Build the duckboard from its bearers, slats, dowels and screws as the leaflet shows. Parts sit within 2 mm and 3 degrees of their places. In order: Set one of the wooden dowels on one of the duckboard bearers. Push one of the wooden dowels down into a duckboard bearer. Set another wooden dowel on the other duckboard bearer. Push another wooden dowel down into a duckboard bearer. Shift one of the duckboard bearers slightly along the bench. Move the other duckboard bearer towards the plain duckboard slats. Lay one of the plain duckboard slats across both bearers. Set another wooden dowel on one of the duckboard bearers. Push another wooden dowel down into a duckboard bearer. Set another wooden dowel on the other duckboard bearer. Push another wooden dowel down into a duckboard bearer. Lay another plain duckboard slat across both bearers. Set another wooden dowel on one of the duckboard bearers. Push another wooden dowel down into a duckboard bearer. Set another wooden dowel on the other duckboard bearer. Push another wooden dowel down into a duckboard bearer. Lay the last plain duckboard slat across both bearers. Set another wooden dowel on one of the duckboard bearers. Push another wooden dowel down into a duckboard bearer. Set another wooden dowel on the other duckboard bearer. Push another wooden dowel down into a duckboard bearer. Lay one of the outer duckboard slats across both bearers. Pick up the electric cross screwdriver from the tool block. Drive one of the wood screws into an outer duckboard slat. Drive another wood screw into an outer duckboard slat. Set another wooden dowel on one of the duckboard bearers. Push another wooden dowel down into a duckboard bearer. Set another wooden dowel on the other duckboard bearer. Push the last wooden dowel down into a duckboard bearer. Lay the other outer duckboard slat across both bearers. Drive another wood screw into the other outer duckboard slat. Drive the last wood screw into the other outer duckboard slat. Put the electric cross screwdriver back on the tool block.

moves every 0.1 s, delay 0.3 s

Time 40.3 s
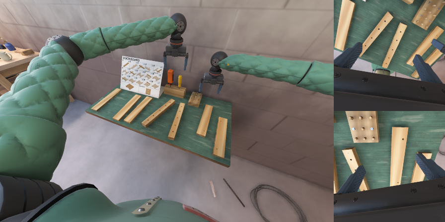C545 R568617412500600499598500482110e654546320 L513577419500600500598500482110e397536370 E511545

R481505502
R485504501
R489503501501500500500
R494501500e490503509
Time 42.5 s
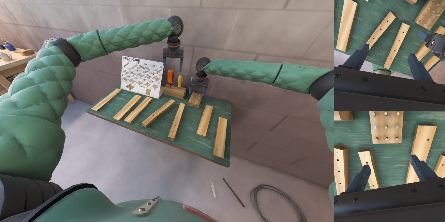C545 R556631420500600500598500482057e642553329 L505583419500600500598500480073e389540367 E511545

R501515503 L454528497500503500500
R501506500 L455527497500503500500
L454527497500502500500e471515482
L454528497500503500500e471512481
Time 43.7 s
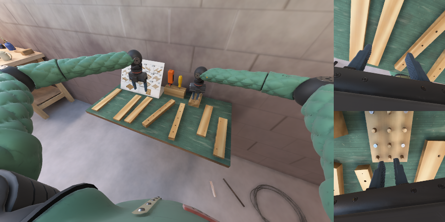C545 R557643425500600500598500482019e640559332 L449619417500600500595500468073e347557339 E511545

L456527497501503500500
L458526497500503501500
L466522498
L478518499500501500500e498504497
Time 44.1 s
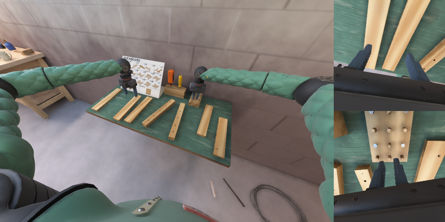C545 R557642425500600500598500482019e640559332 L427632416501600500593500464073e337559328 E511545

L490512499
L497505499
hold
hold
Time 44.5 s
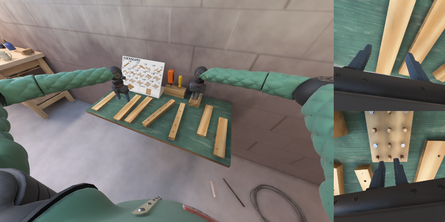C545 R558642425500600500598500482019e640559332 L418640416501600500593499462073e334560323 E511545

R500498499
hold
hold
L502498499
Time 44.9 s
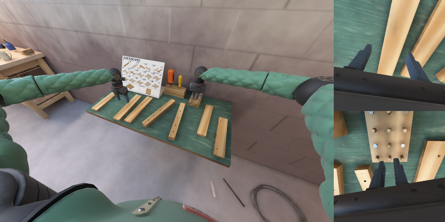C545 R557642425500600500598500482019e640559332 L417641416501600500593499462073e334560323 E511545

L503496498
hold
hold
hold
R501506499
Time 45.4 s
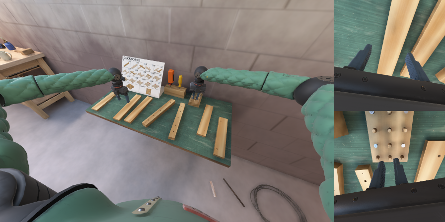C545 R557642425500600500598500482019e640559332 L418640416500600500593500462073e334560323 E511545

R502513499501500500500e492507505
R502517499e491511505
R501516499e491511505
R501511498e491512505
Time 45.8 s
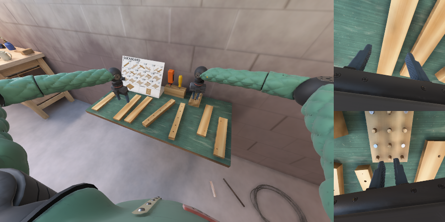C545 R558645425500600500598500482019e640560332 L418640416501600500593499462073e334560323 E511545

Re493508504
hold
hold
hold
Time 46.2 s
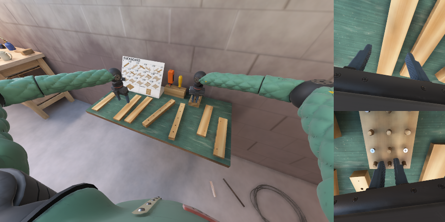C545 R558651425500600500598500482019e639563332 L418642416501600500593499462073e334560323 E511545

R501498499500500500481
hold
hold
hold
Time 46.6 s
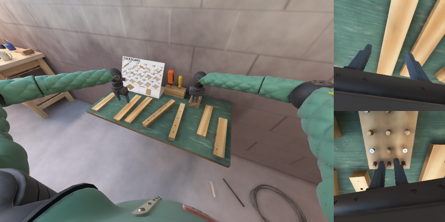C545 R558651425500600500598500482019e639563332 L418641416501600500593499462073e334560323 E511545

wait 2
R499499497
R498499493
R497499489
R495499486
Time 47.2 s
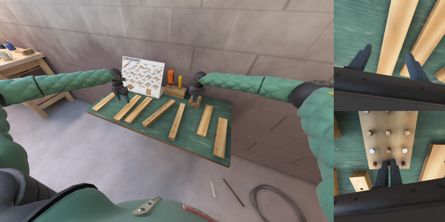C545 R558651425500600500598500482006e639563332 L418641416501600500593499462073e334560323 E511545

R495499485
R496499487
R497499491
hold
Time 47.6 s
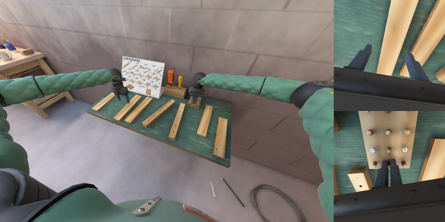C545 R556651420500600501598500482006e641563331 L418641416501600500593499462073e334560323 E511545

hold
hold
R501493498
R501485499
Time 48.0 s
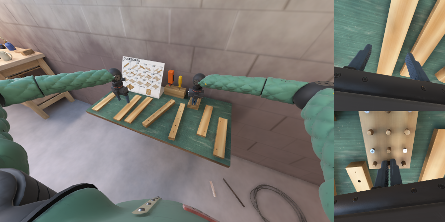C545 R555651418500600500598500482006e642563330 L418641416501600500593499462073e334560323 E511545

R501477499
R500474498
R494474491
R486479483
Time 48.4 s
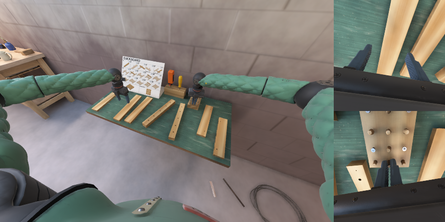C545 R555646418500600500598500482006e642561330 L418641416500600500593499462073e334560323 E511545

R475488473
R467498465e492501506
R464505461e489503508
R464505460
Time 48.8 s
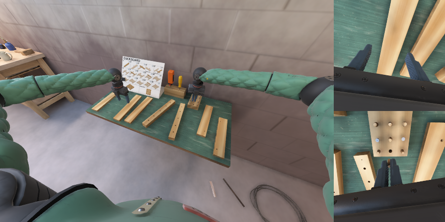C545 R549638412500600501598500482006e643557330 L417641416501600500593499462073e334560323 E511545

R464505460
R465506461
R468505465
R473504470
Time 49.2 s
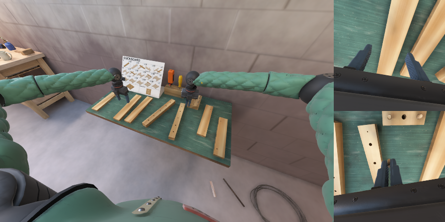C545 R536639398500600501598500482006e640557332 L418641416501600500593499462073e334560323 E511545

R483506480
R492508490
R498506495
hold
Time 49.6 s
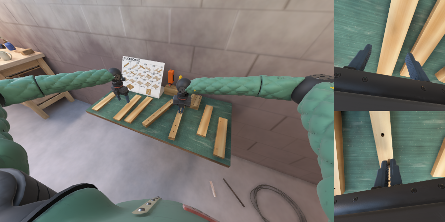C545 R523642385500600501598500482006e636559335 L418641416501600500593499462073e334560323 E511545

hold
hold
R500503500
R499508500
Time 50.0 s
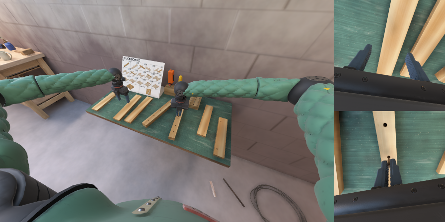C545 R522645383500600500598500482006e636560335 L418641416500600500593500462073e334560323 E511545

R500511499
R501510499
R501509499
R501507499
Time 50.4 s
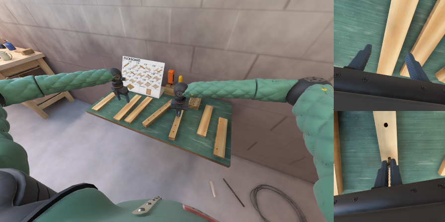C545 R521648383500600500598500482006e635562335 L418641416501600500593499462073e334560323 E511545

R501506499
R501505499
hold
hold
